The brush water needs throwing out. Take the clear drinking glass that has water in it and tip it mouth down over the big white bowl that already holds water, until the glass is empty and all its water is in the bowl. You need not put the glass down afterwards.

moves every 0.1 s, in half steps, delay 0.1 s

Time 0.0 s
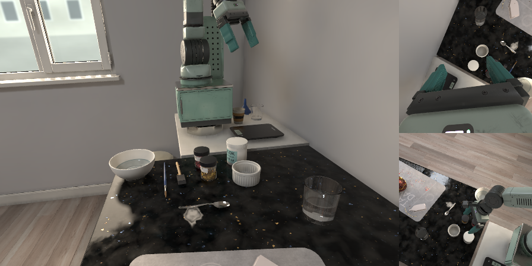C521 R534505437538589475431509428094e495419524

hold
R502508489499500499500
R506522473495498493500
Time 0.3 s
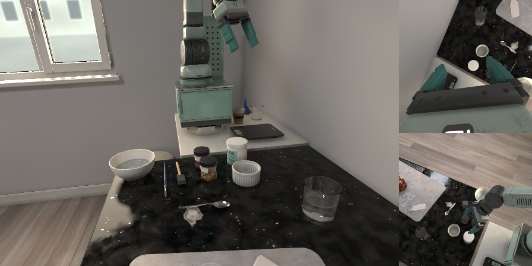C521 R534505437538589475431509428094e495419524

R511542453493494490500
R515558437488494486500
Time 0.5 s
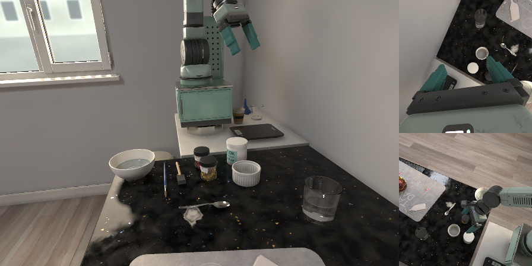C521 R535508433541587474432510427094e495419521

R517568426487494485500
R517574423487492482500
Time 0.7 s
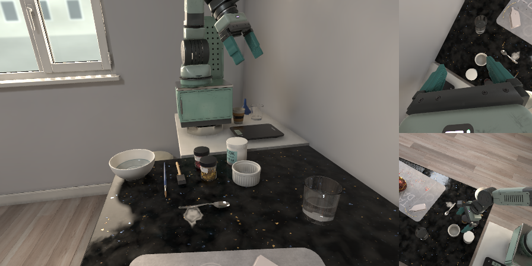C521 R537515426545584471434510425094e497421513

R517578423487492482500
R518580424485494484500
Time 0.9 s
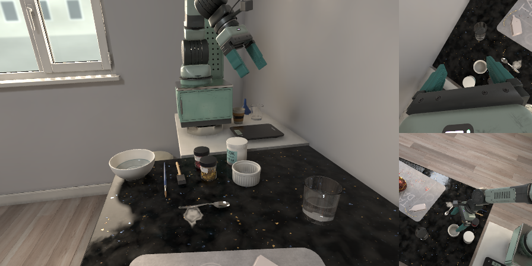C521 R539523418552580469437511423094e498424502

R520580428485494484500
R520582428484494482500
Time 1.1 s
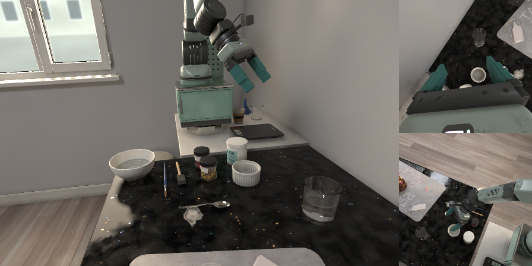C521 R541531410557575466440510421094e497429490

R520582431484494482500
R521584433484494482500
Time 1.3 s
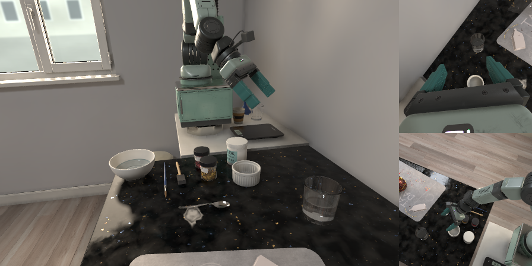C521 R543540403562570464442510419094e495436479

R526582434484494482500
R527582435482494481500
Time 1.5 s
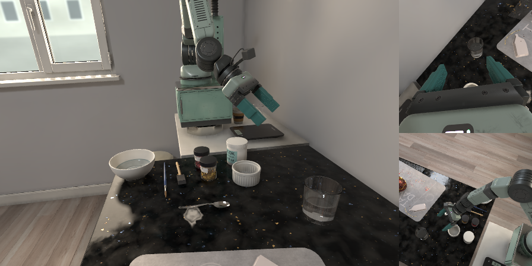C521 R545549396567564462444509417094e492445468

R532584437481494480500
R533586438478494480500
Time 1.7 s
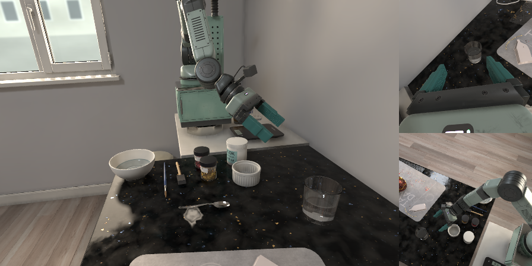C521 R548558389572557460447507415094e491455460

R536576446478494480500
R535564456479494481500
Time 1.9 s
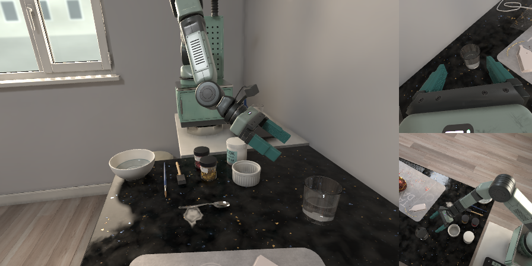C521 R552567383576549458449504414094e490467452

R530548468484496482500
R525530479488498486500
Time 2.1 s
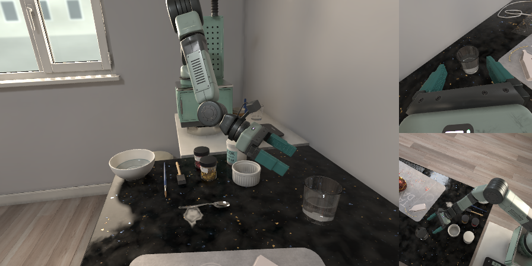C521 R555573379580541456451502413094e490479446

R515514490491498492500
R508504497
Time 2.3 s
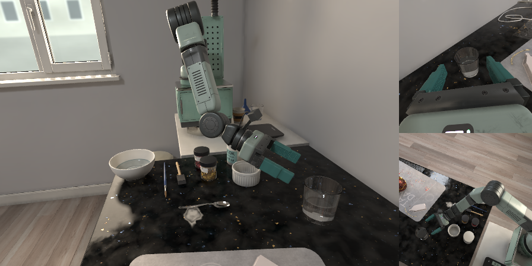C521 R557576377582536455452501412094e490486444

hold
hold
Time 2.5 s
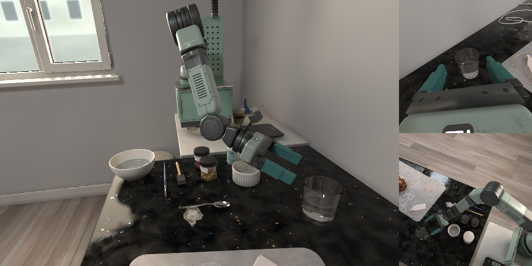C521 R558576377583534455453500412094e490488444

R501502499
R515518490
R530536482
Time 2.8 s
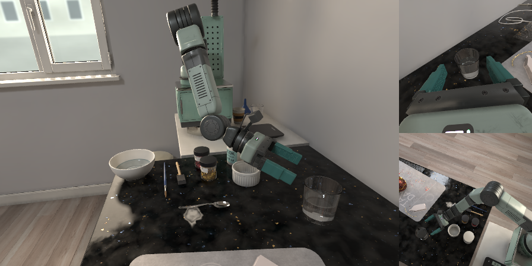C521 R558576377583534455452500412094e490488444

R546552474
R554558468
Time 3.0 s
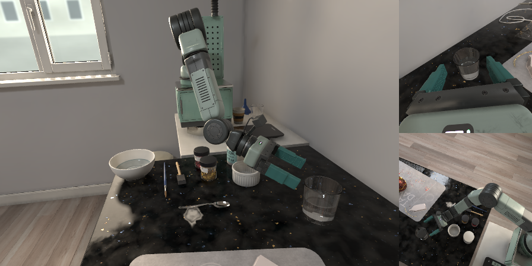C521 R561580375583534455453500412094e492492443

R553558470
R544550476
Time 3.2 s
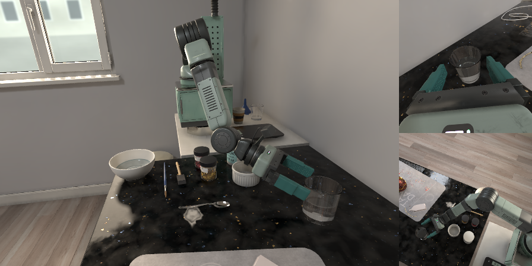C521 R566586372583534456453500412094e496500441

R533538482
R522526488
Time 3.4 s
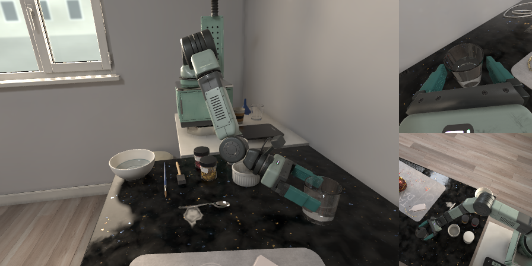C521 R571591369583534456453500412094e500507441

R514516491
R507510495500500500460
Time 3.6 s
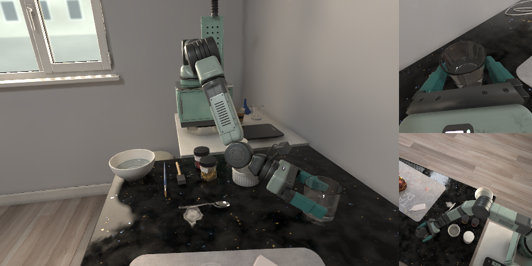C521 R574594368583534456453500412094e502511441

R503506497500500500460
R501502499500500500460
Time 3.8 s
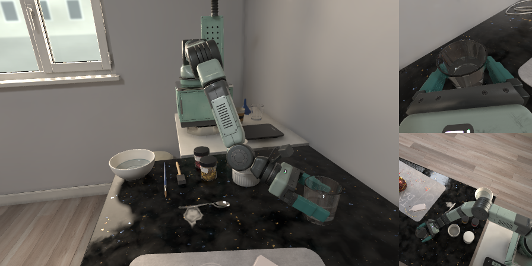C521 R575595367583534456453500412094e503513441

R501500499500502500460
R500500500500500500490
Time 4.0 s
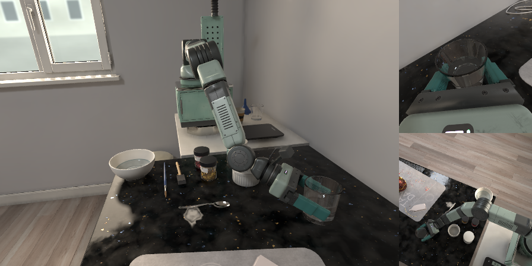C521 R575596367583534456453500412079e503514441

R500500500500500500490
R500500500500500500490
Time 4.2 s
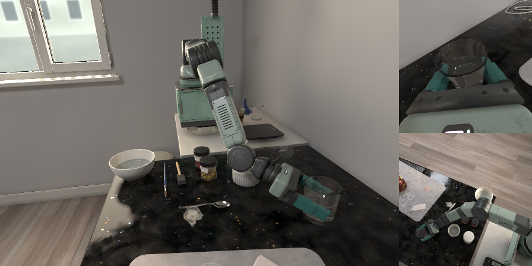C521 R575596367583534455452500412079e503514441

hold
hold
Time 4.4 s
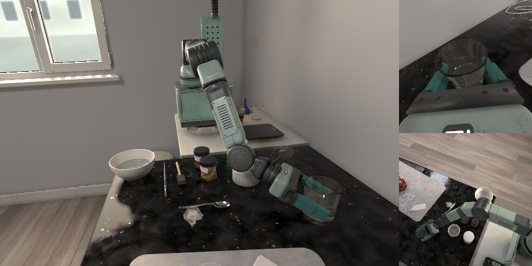C521 R575596367583534455453500412079e503514441

hold
R500490500
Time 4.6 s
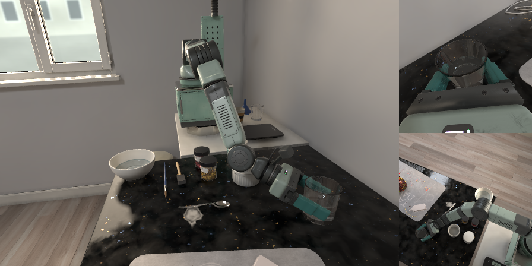C521 R575596367583534455453500412079e503514441

R500476500
R501452499
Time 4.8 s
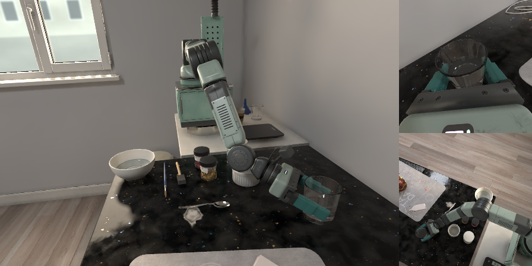C521 R575595367583535455453500412079e503513441

R501440499
R501434499
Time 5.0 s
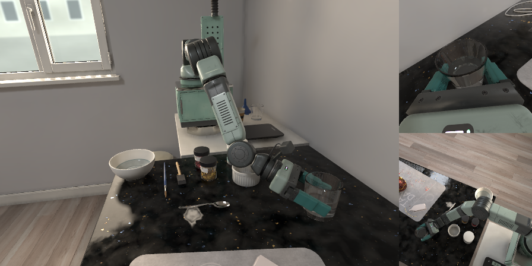C521 R575591367583535455452500412079e503509441

R500442500e502448504
R500456500
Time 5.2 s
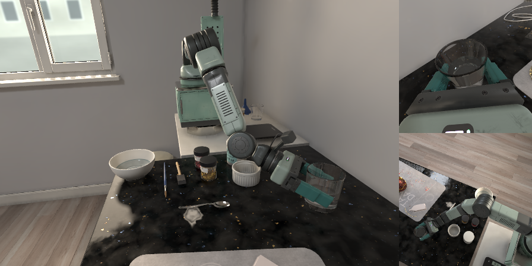C521 R575585367583535455452500412079e502503442

R500468500
R500484500
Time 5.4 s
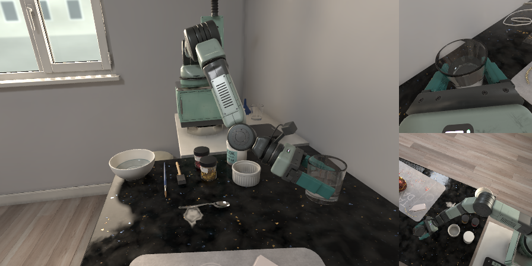C521 R575580367583534455452500412079e502499442

hold
R500498500
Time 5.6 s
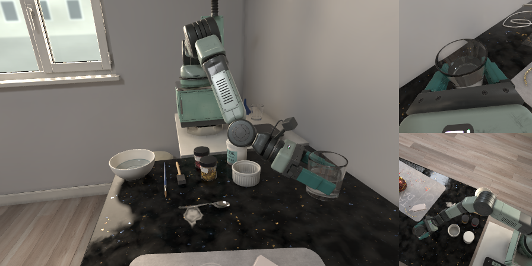C521 R575578367583534455452500412079e502497442

hold
R497498500
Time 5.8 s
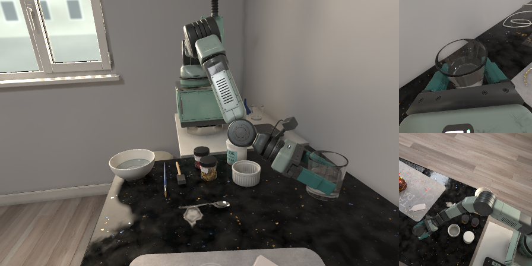C521 R575578367583534455452500412079e502497442

R483494501
R466490501500502500500
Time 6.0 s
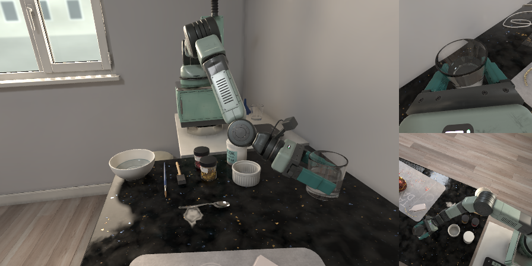C521 R575578367583534455452500412079e502497442

R443488502500504500500
R428486504500504500500
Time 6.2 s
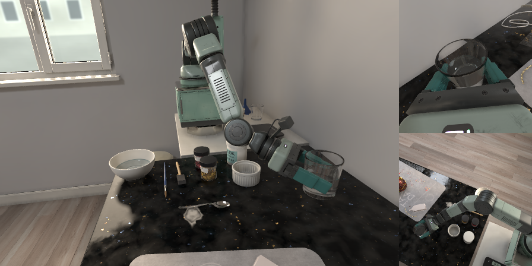C521 R572577367582534455452500412079e500495442

R407484509500504500500
R396482513499504499500
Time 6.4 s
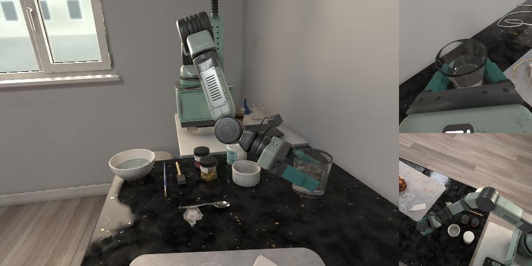C521 R564576368581535454450500413079e496493443

R390486516500504500500
R387486519500504500500
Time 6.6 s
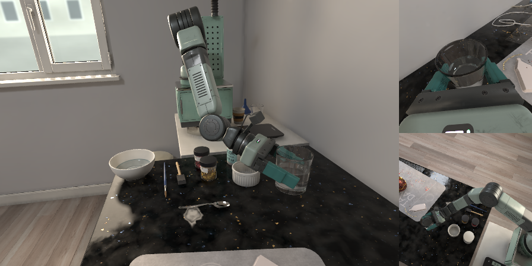C521 R554574369581534452449500414079e489489443

R390488521500504500500
R389490523500504500500
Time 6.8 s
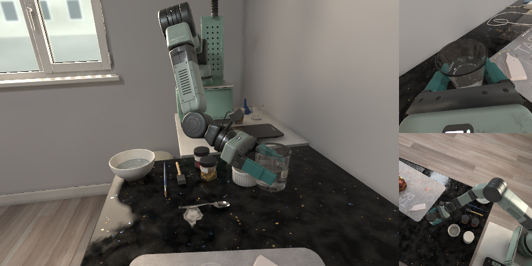C521 R542573371580534451448500415079e482486445

R388490524501504499500e445478518
R392492525501504499500e451482517
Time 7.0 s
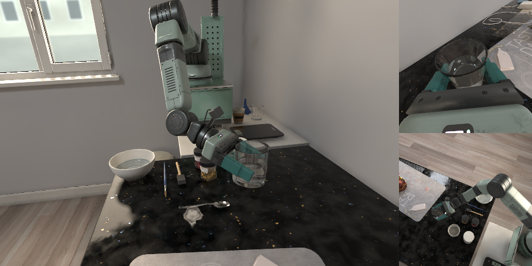C521 R530572373579534449446500416079e476483447

R392492525499504499500
R392492525
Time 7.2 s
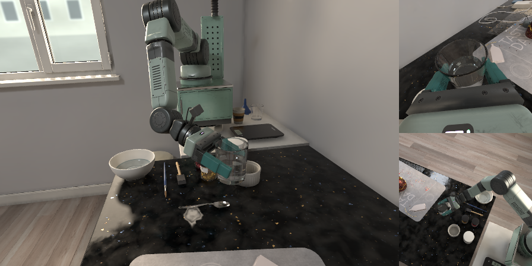C521 R518571376578534448445500417079e470481449

R388494527500504500500
R392494528500504500500
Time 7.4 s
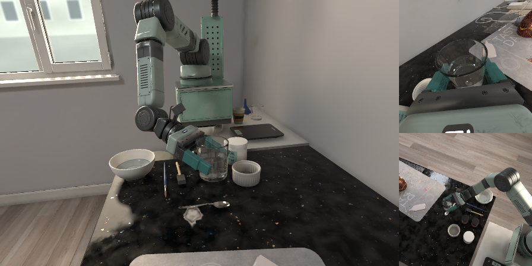C521 R507570379578534447444500417079e464480451

R391496530499504501500
R389494531499504501500
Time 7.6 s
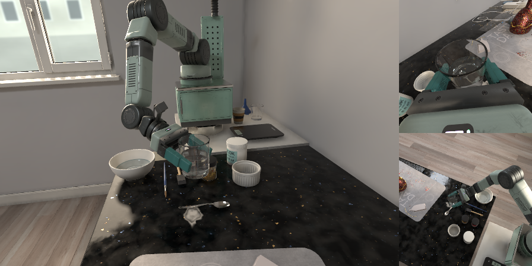C521 R496570381577534446443500418079e459479453

R392496531494504503500
R389496531490504507500
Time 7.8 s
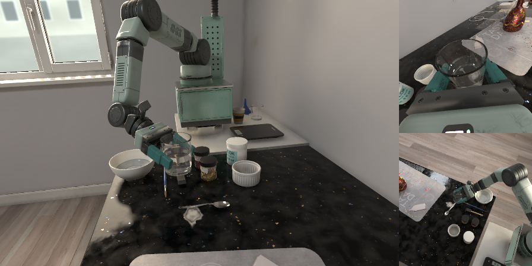C521 R484569385576534445441499419079e453479456

R391500533486504512500
R392498534481504515500e459502527
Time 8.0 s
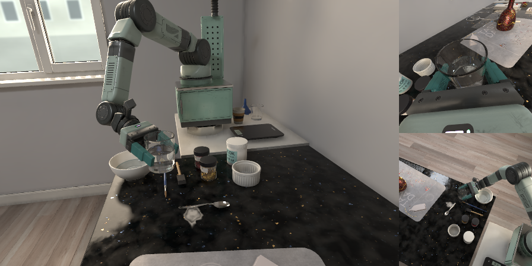C521 R472569388574534443440495420079e448479459

R392500534479504516500
R394498535479504516500
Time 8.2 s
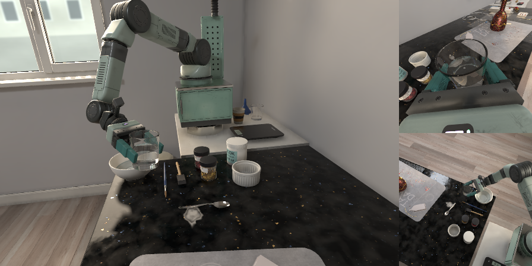C521 R461569392572534439440487421079e443479462

R401500534482504513500
R412500533483504512500
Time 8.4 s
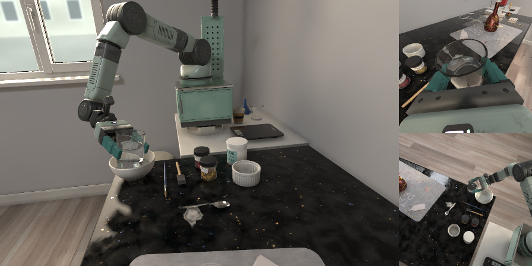C521 R450569395569534436440477424079e438480465

R430502528489504509500
R443502523492504506500
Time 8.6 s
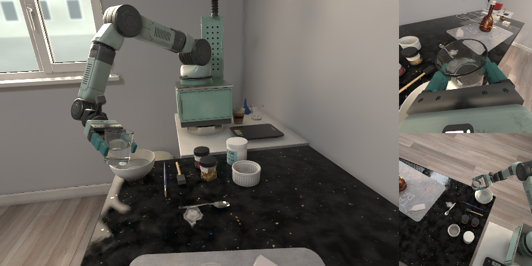C521 R440569399566533433440470426079e434481468

R461500516
R475498512
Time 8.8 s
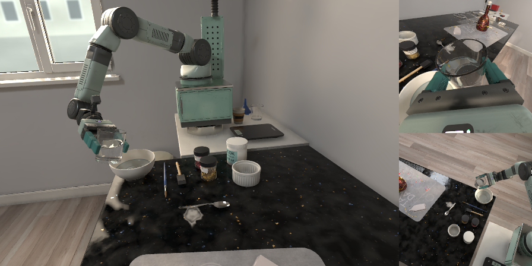C521 R434570401565533431439467428079e431483470

R486500506
hold
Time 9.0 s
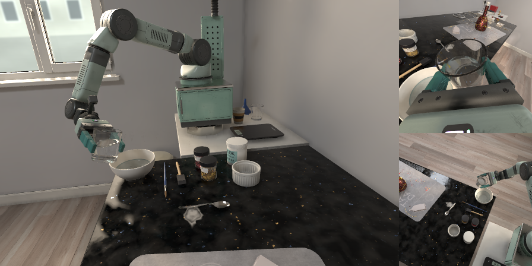C521 R431570403564532431439466428079e430483472

hold
hold
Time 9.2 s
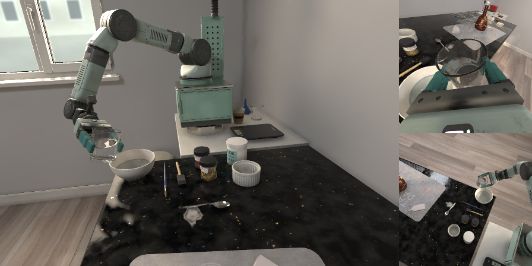C521 R430570403564532431439466428079e429484472

R499498499492500506500
R497498497485500513500
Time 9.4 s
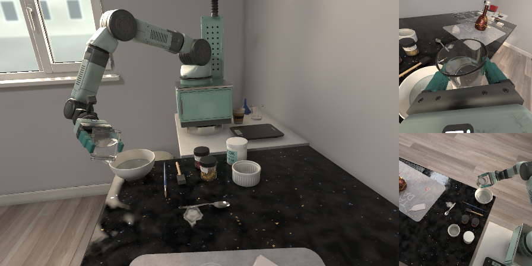C521 R430570403564532431439466428079e429484472

R496498499478502518500
R496496499474500522500
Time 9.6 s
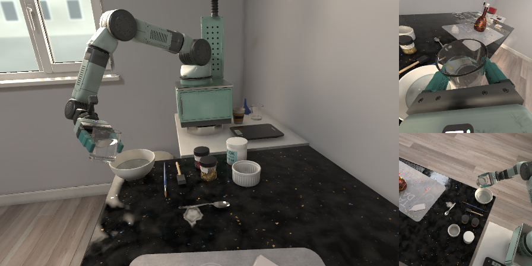C521 R430570403563531429441460430079e429483472

R497498500473500524500
R500498500473500524500
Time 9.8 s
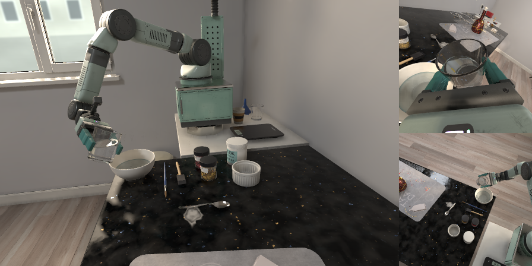C521 R430570402560529426444449435079e428483473

R500498503473500521500
R500496503474500522500
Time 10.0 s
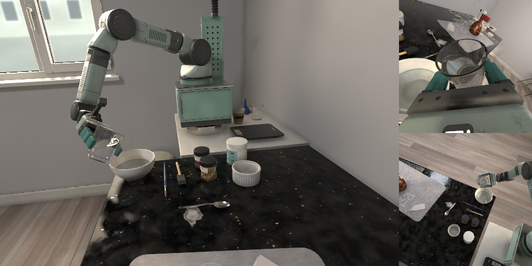C521 R430570402558527423449438440079e427483474

R500498503477500519500
R501498501478500518500
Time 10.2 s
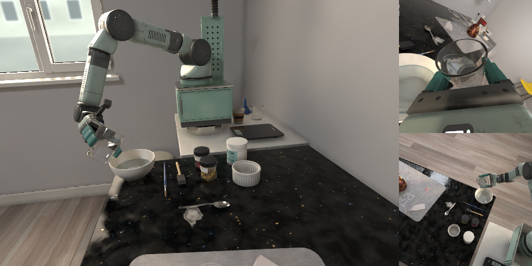C521 R430570403556524421455429447079e426484475

R501498501479500516500
R501496501481500515500
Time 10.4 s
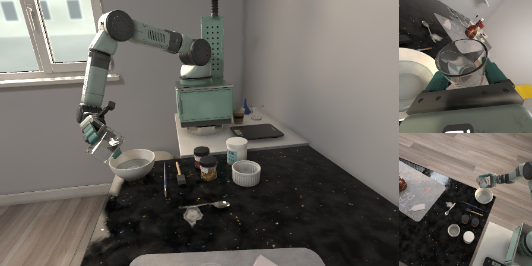C521 R430570403554521419460422453079e425484475

R501498501482500516500
R501498501482500516500
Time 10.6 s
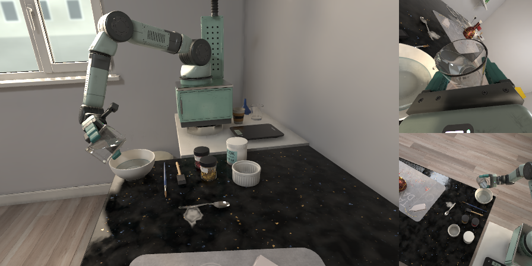C521 R430569403553518417464416458079e425485476

R501496501481500515500e499508499
R503496503479500516500
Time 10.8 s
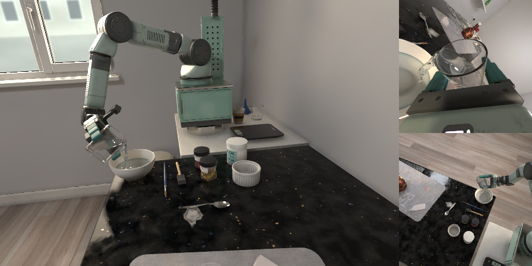C521 R430569403552516416469412464079e424486476

R506498505479500516500
R505498510482500516500
